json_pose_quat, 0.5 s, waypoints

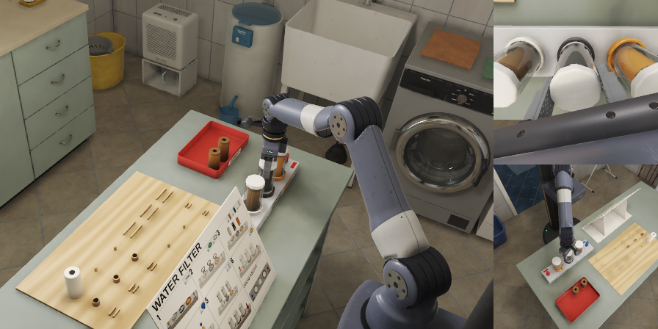R 546 -350 130, 0 0 -100, 29 -96 0, 55. Base. Camera 155 884 1198, 27 -72 -64, -90 -43 10
{"arm": {"position": [0.546, -0.350, 0.130], "rotation": [0.000, 0.989, 0.148, 0.001], "gripper": 0.055}, "base": [0.000, 0.000, 0.000]}

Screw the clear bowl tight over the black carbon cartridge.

{"arm": {"position": [0.545, -0.350, 0.129], "rotation": [0.000, 0.919, -0.393, 0.000], "gripper": 0.045}}
